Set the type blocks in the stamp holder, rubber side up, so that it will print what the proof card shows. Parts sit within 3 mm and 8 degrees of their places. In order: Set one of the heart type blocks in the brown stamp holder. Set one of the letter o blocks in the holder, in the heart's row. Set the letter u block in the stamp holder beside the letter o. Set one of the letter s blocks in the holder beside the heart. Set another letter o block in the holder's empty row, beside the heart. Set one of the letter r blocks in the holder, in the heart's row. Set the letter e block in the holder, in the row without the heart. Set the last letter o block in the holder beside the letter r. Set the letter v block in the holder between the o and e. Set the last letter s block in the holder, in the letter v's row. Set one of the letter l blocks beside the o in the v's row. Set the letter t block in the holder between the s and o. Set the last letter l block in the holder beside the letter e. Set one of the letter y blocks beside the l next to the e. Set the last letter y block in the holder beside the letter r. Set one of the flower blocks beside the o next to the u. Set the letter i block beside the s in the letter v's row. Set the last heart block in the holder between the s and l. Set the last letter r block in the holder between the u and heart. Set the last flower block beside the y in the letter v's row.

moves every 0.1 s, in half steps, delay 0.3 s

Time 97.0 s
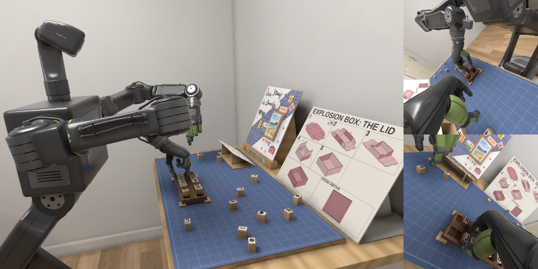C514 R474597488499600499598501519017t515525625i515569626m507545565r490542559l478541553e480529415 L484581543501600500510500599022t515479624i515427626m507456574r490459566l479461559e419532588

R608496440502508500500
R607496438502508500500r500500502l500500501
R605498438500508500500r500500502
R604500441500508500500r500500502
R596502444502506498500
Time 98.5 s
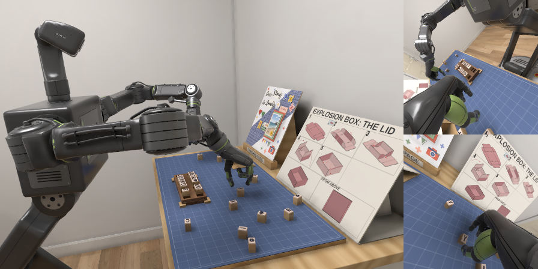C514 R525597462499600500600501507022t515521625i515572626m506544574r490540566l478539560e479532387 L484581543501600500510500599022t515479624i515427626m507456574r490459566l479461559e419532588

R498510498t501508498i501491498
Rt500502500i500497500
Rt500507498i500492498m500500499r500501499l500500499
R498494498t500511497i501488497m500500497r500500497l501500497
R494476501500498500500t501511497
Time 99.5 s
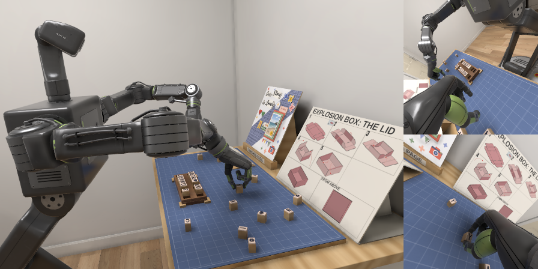C514 R524599463499600501600501509008t515530624i515563625m506544571r490540563l479539557e479532387 L484581542501600500510500599022t515479624i515427626m507456574r490459566l479461559e419532588

R386498570500492500500t500502499i500498499m501500500r499501501l500500501
R386498570500490500500t500502500m500500502l500500502
R386498568500490502500t500504499i500497499r500500502
R391500563500492502500t500508498i501493498r500500501
R417502549500494500500t500509498i501492498m500500498r500501498l500501498e495520573
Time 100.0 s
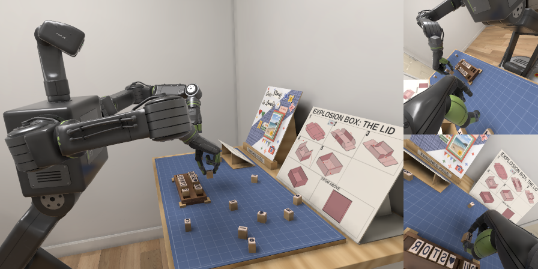C514 R498592479500600501599500515009t515529624i515563625m506544567r490541560l479540554e480527399 L484581543501600500510500599022t515479624i515427626m507456574r490459566l479461559e419532588

R445502530i501491498m500500497e498534548
R474502512500498502500t501509498r500500497e499524523
R492500502t501508498m500500497r500501497l500501498e499506506
Rt501507498i501493498m500500497e499502504
Rt501505499i501495499m500500499r500501499
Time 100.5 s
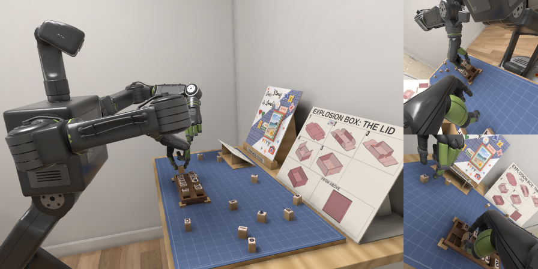C514 R473592493500600500598500521008t515530624i515563625m506544567r490542560l478541554e479530418 L484581543501600500510500599022t515479624i515427626m507456574r490459566l479461559e419531588

Rt501503499i501496499m500500501r500500501l501499501
Ri500497499m500500503r500499502l501499502
Rt500502499i500498499m500500504r500499503l501499503
Rt500502500m500500504r500499503
Rt500505499i501495499l500499502
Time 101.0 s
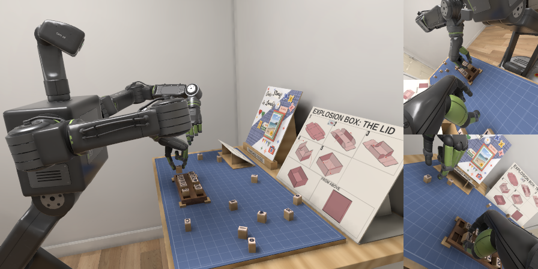C514 R472592494499600500598501522009t515530624i515563626m506544565r490542558l478541552e479531419 L484581542501600500510500599022t515479624i515427626m507456574r490459566l479461559e419531588

R500498498t500509498i501491498m500500499r500500499l500500499
Rt501511497i502489497m500500497r500501497l500501498
Rt501510498i502490498l501501498
Rt501508498i501492498m500500497r500501497l500501498
R500504498500502500500t500506498i500494498e499514506
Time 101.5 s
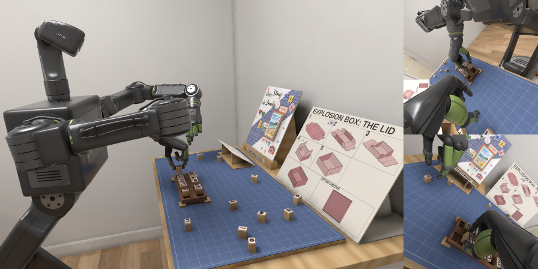C514 R473592494499600500598501522009t515530624i515563625m507544569r490541561l478540555e479531419 L484581543501600500510500599022t515479624i515427626m507456574r490459566l479461559e419531588

R500518498498504498500t501504499i500495498r500500499e502536508
R498526498t500503499i500497499m500500501r500500501l501499501e502548508
R498524498m500500502r500499503l501499502e502542502
R497522497t501507499i501494499r500499502e500534500
R497520497i501493498e500528500
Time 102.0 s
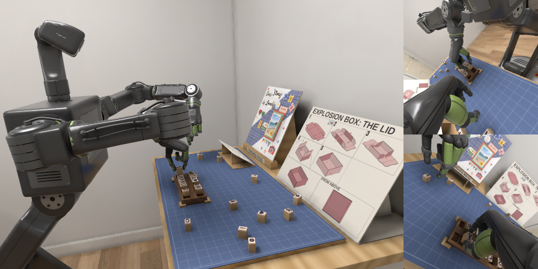C514 R473594494499600500598501521009t515530624i515563625m507544565r490542557l478541552e480535419 L484581543501600500510500599022t515479624i515427626m507456574r490459566l479461559e419532588

R497512497m500501499r499501499l500501499e498522502
R500504498t500505499i501494499
Rt500504499i501496499l500500499
Rt500503499m500500502r500500501l500499501
Ri500497499m500499503r500499502
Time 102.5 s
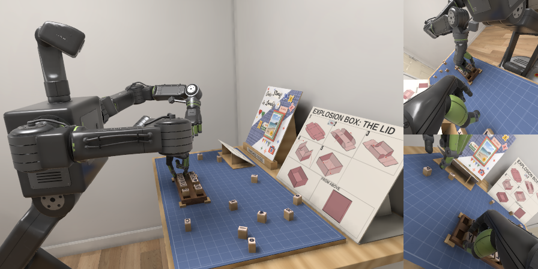C514 R473600494499600499598501521009t515530624i515563625m507544566r490541559l479541554e480544419 L484581543501600500510500599022t515479624i515427626m507456574r490459566l479461559e419532588

R498498498t500502500i500499500m500500501r500500501
Rt500501500i500500501m500500498r500500499l500501499e498514502
R498492498t500498500i500502500m500500498
R499484496t500496500i500504500m500500499
R503476495500502500500t500491500i500509499m500500502r500500501l501500501
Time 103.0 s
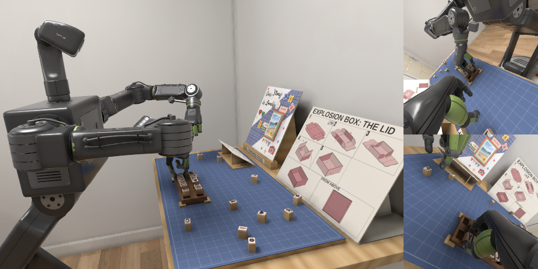C514 R473600494499600499598501521009t515529624i515563625m507544568r490541560l478540554e480544419 L484581543501600500510500599022t515479624i515427626m507456574r490459566l479461559e419532588

R509468496500504500500t500493500i500507500m500498503r500500502l500500502
R536470494500508500500t500496500m499500506l501498503
R570480491500514500500m499500506r500500502l501498503
R595490485500520500500r500500502l500499502e504498479
R611496484502524500500r500500502l500500502e502502483
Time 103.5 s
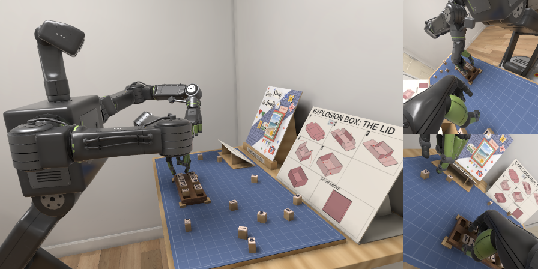C514 R474596494499600499598501519021t515522625i515571625m507544567r490542560l478541554e480543418 L484581542501600500510500599022t515479624i515427626m507456574r490459566l479461559e419532588

R617498483502524500500m500500502r500500502e502502489 Le500502500
R617496483502524498500i499500500r500500502l501500502
R617498483502526498500r500500502
R617498485502526498500
R615498485502524498500r500499501
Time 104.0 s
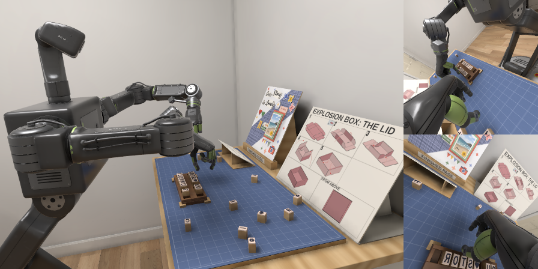C514 R500593491499600500600501501022t515521625i516572626m506543573r490542563l478539558e481542414 L484581542501600500510500599022t515479624i515427626m507456574r490459566l479461559e419532588

R614498485500524498500
R593506486500520498500r500499501
R561518491502514498500
R532522495502508498500
R510510498
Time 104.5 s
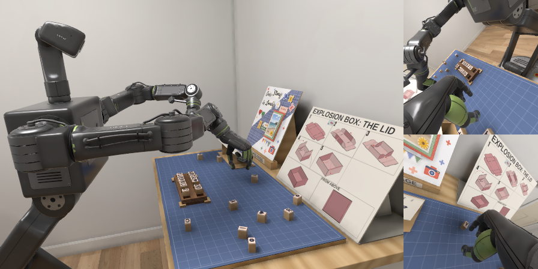C514 R533593488499600500597501477022t515521625i515573626m506543574r490541565l479539559e479541421 L484581543501600500510500599022t515479624i515427626m507456574r490459566l479461559e419532588

hold
hold
hold
hold
hold
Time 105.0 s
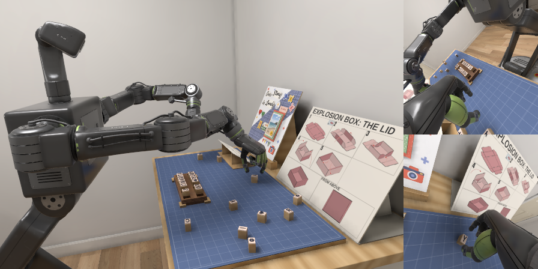C514 R542597487500600501596500471022t515521625i515573626m506543574r490540566l479539559e478543427 L484581542501600500510500599022t515479624i515427626m507456574r490459566l479461559e419532588

hold
R496512501500504500500t500506500i500494500
R496526501500506500500
R498528500t500506500i500494500
R500520498t500505500i500494500
R497510497t501508498i501491498m500500499r500500499
Rt500502500i500497500m500501500r500500501
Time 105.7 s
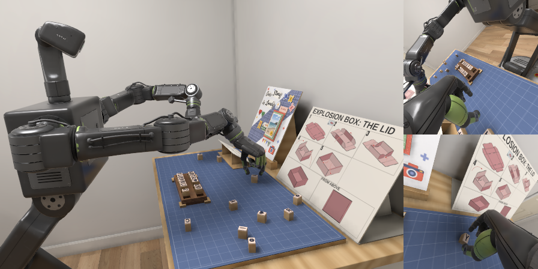C514 R542601487500600501595500468015t515526625i515568626m506543574r490540566l479539559e477546429 L484581543501600500510500599022t515479624i515427626m507456574r490459566l479461559e419532588

Rt500501500i500499500r500500501
R497494497i500499500
R494476499t501505498i501494498m500500499r500500499
R482456502500496500500t501506498i501492498m500500497r500500497l500500497
R449444509500488500500t500504499i500495499e511476473
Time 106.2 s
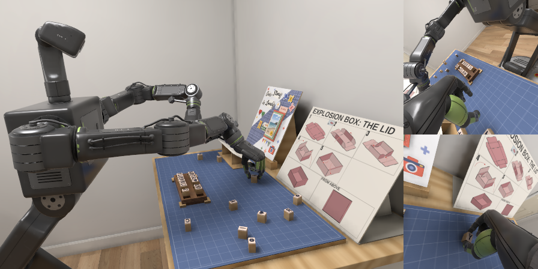C514 R542603487500600501595500468010t515529625i515564626m506544574r490540566l479539559e477547429 L484581542501600500510500599022t515479624i515427626m507456574r490459566l479461559e419532588

R414446519500478500500t500506499i500494499m500500497r500500497e511478459 Le502494500
R387466527500472500500t500507498i501493498m500500497r500500497l501501498e508490463
R376484531500468500500t500506499i501495499m500500497r500500497l501501498e506494472
R370500532500466502500t500504499i500496499m500500497l500501498e502500483
R368500531500466502500t500503499i500497499r500501499e500502500
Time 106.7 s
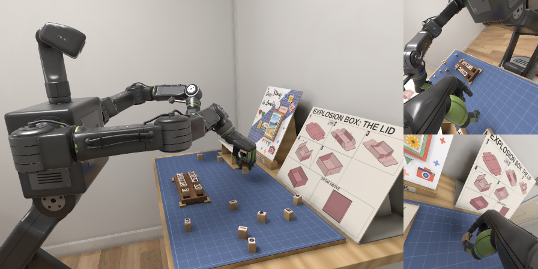C514 R531593490500600501597500477009t515529624i515563626m506544571r490540563l478539557e479542422 L484581543501600500510500599022t515479624i515427626m507456574r490459566l479461559e419532588

R370496532500466502500i500498499m500499500r500501500l500499501e498500511
R376500531500468502500t500502500m500499502r500500501e496506519
R403504523498474502500m500499503r500500502l501499502e496502521
R437504514500484502500t501506499i501495499m500500501r500500501e496500517
R468502505500492502500i501494499m500500499r500501499l500501500e497504513
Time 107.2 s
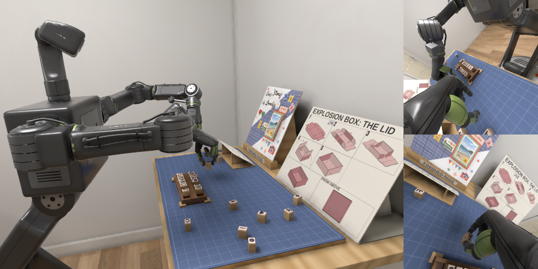C514 R497591498500600501600500507010t515529624i515563625m506544568r490541561l478540554e480541418 L484581543501600500510500599022t515479624i515427626m507456574r490459566l479461559e419531588

Ri501495499m500501498l500501499
Rt500504499i500496499
Rt500503499i500497499
Rt500502499m500500501r500500501
Rt500502500i500498500m500499502r500499501l500499501
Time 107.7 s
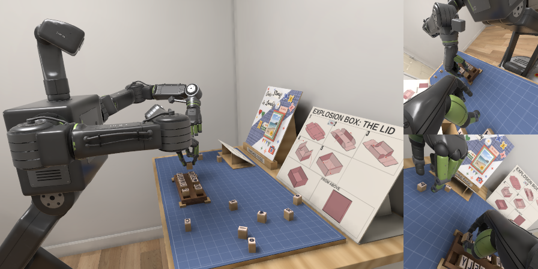C514 R482592502499600501598501521009t515530624i516563626m506544568r490541561l479540555e479541421 L484581542501600500510500599022t515479624i515427626m507456574r490459566l479461559e419531588

R498504498498500498500r500499502l500499502
R498518500495502497500t501505499i501496499m500500501r500500501l500500501
R498526500t501504499
R498526500
R500522498
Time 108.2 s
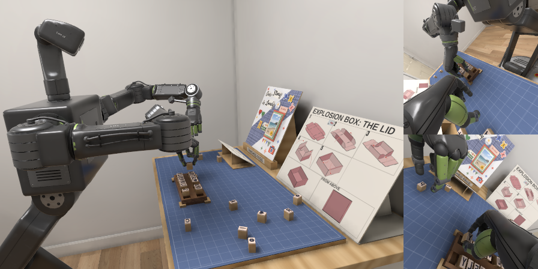C514 R482593502499600500598501521010t515529625i515563626m506543570r490541562l478540556e479541422 L484581542501600500510500599022t515479624i515427626m507456574r490459566l479461559e419531588

R499518496t500503500i500497500m500500501
R499512496r500500501l501499501
R498504498
R498500498m500500501
Ri500497499
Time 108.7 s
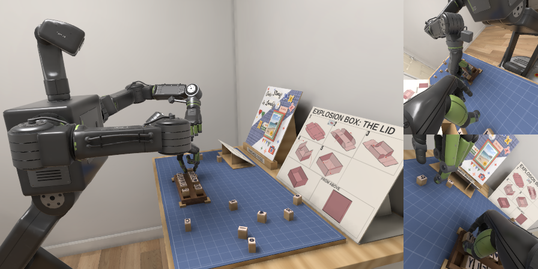C514 R482599502500600498598500520009t515529624i516563626m506544570r490541563l478540556e479544423 L484581543501600500510500599022t515479624i515427626m507456574r490459566l479461559e419531588

Rt500502499m500500501l500500501
Rr500499501
Rm500500501
R499498496
hold
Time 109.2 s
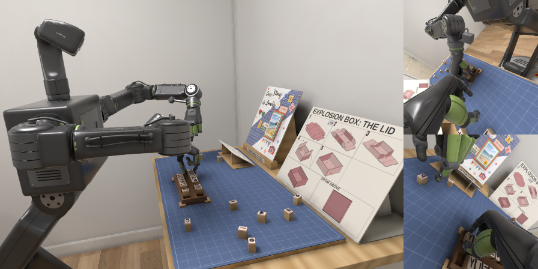C514 R482600502500600499598500520009t515529625i515563626m507543571r490541564l479539558e479545423 L484581543501600500510500599022t515479624i515427626m507456574r490459566l479461559e419531588

hold
hold
Rt500501500i500499500
R498494498t500499500i500499500
R498488498t500498500i500502500
R499480496t500496500i500504500
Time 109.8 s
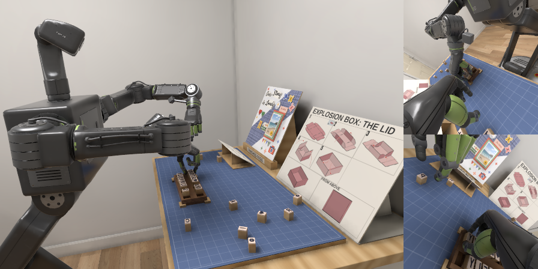C514 R482600502500600499598500520010t515529624i515563626m507543572r491540564l479539558e479545423 L484581543501600500510500599022t515479624i515427626m507456574r490459566l479461559e419531588

R507470492t500492500i500511500
R519464484498498498500t500494500i500509500m500500501r500500501l500500501
R546474465494492499500t500497500i500505500
R574488445491488498500m500500501
R594496432491486498500e509496428
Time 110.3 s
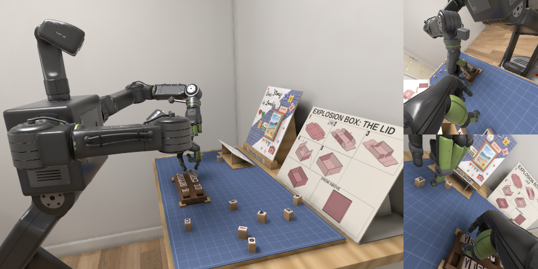C514 R484596501500600498598500520019t515523625i515570626m507544572r491540564l479539558e479543422 L484581543501600500510500599022t515479624i515427626m507456574r490459566l479461559e419531588

R601498427489486498500i500499499m500500501
R600498425489484496500
R601496427489484494500
R601498427489484494500
R601498427491486496500
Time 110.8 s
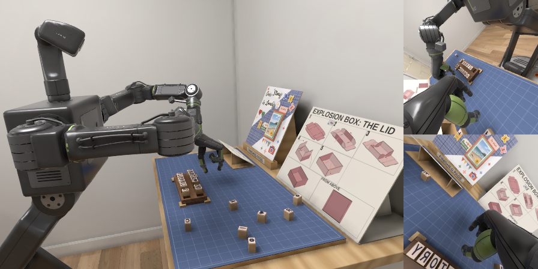C514 R507594485503599490595501531022t515521625i515572626m507543574r491540565l479539559e481539407 L484581542501600500510500599022t515479624i515427626m507456574r490459566l479461559e419531588

R600500425491486496500
R600498425489484494500r500500501
R598498425488484492500
R599498427490484492500
R597500428490484494500
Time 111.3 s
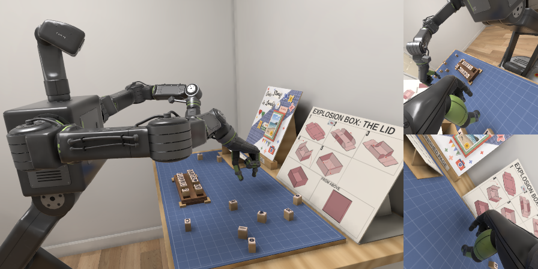C514 R535594465509598481589501545022t515521625i515572625m507543574r491540565l479539559e480537393 L484581542501600500510500599022t515479624i515427626m507456574r490459566l479461559e419531588

R589502431492486493500
R567512449495488495500
R542522468495492497500
R517516486497496497500
R503504495
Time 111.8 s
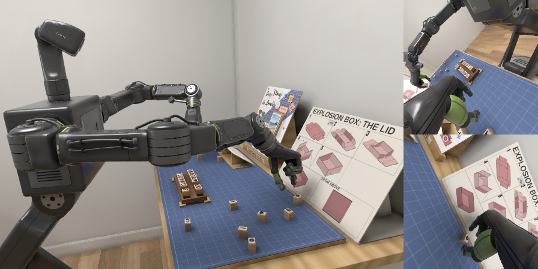C514 R562594446518595474583500556022t515521625i515572625m507543574r491540566l479539559e480539391 L484581542501600500510500599022t515479624i515427626m507456574r490459566l479461559e419531588

hold
hold
hold
hold
hold
R496498501
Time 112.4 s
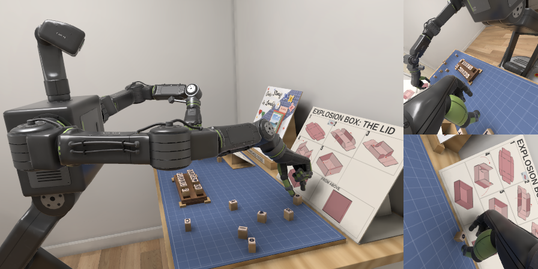C514 R566597444520594473581500559022t515521625i515572625m507543574r491540566l479539559e480542392 L484581543501600500510500599022t515479624i515427626m507456574r490459566l479461559e419531588

hold
hold
hold
R500510498t500506500i499496500
R500524500
R498526500t500506500i500496500
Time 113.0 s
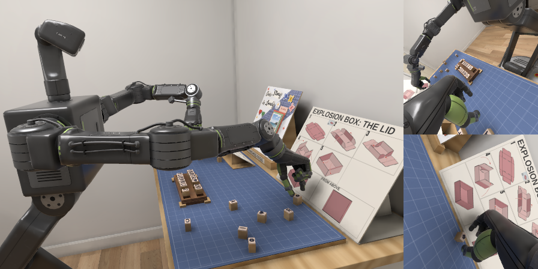C514 R566597444520594473581500559022t515521625i515572625m507543574r491540566l479539559e480542392 L484581543501600500510500599022t515479624i515427626m507456574r490459566l479461559e419531588

R498518498t500505500i500496500
R499508496i500496500
R497502497i500496500
Rt500506498i501494499m500500499r499500499
R497494497t501513496i502488497m500500497r500500497l500500498
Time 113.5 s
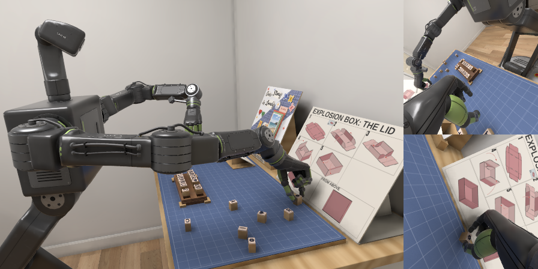C514 R566603445520594473581500559012t515529625i515567625m507543574r491540566l479539559e480544393 L484581543501600500510500599022t515479624i515427626m507456574r490459566l479461559e419531588

R494476499t501515495i502487496l501500497
R482456502500502500500t501512496m500500497r500500497
R449444509500506500500t501511497m500500497r500500497l501501497
R413446515500512500500i502489497m500500497r500500497
R387466518500518500500m500500497r500500497l500500498e488472455
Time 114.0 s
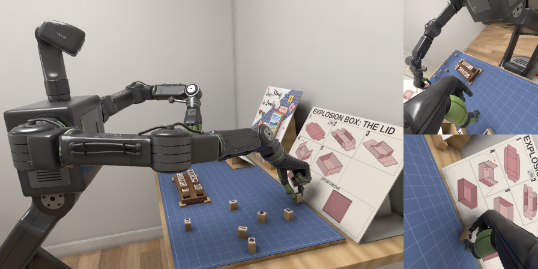C514 R566600445520594473581500558007t515532624i515564625m507544572r490540564l479539557e480544393 L484581543501600500510500599022t515479624i515427626m507456574r490459566l479461559e419531588

R372488522500520500500t501510497i501490497m500500497r500500497l500500498e491490467
R368498525500520500500m500500497l500500498e494490483
R369498527500520502500t501509498i501491498m500500497r500501497l500501498e500492502
R368498525498520502500m500500497l500501498e503490516
R366498525500520502500m500501498e506492529
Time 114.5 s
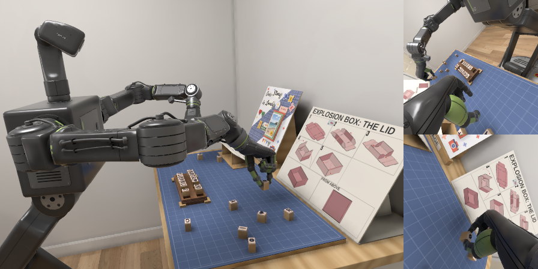C514 R538591449516594471588499547007t515532624i515564625m507544567r491540559l479540554e478536382 L484581543501600500510500599022t515479624i515427626m507456574r490459566l479461559e419532588

R366502525500520502500t501507498i501492498m500501498r499501499l500501499e510502537
R375498525500520502500t501505499i501494498r499502499e512500553
R403502517498516502500t500504499i500496499m500500501r499502500l500500501
R437506510498510500500t500503499i500497499m499500503r500501502l500499502e506496538
R468502505t500504499r500500503e503490522
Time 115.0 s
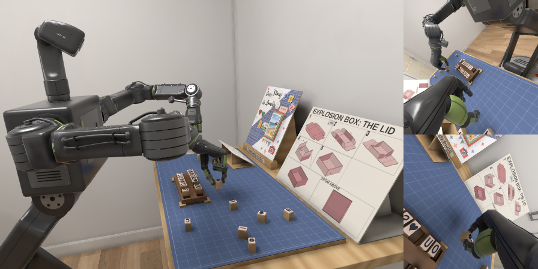C514 R503591456510594469595500530008t515532624i515564625m507545563r490541557l478541551e479534386 L484580543501600500510500599022t515479624i515427626m507456574r490459566l479461559e419531588

R488500501i501496499m500500503r500499502l501499502
R498498498498500502500t500506498i501493498m500500501l501500501
R500498498t500508498i501491498m500500499r500500499l501501499
R498500498t501509498m500500498r500501498
R495512497502500498500t501511497i501489497m500500498l500501498
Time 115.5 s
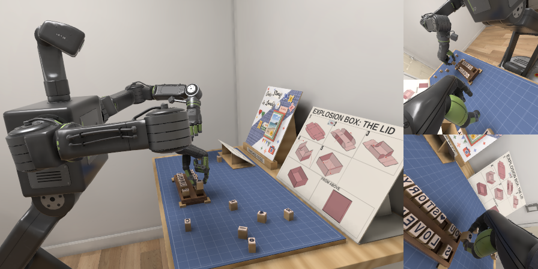C514 R491592458508594467597500524009t515531624i515565625m506544566r490542559l478540553e480533393 L484581542501600500510500599022t515479624i515427626m507456574r490459566l479461559e419532588

R497524495501498494500t501510497m500501498r500501498
R497528497t501508498i501491498
R498524498500500498500t501507498i501493498
R500520498t501506499i501494498
R500516498t501505499m500499501
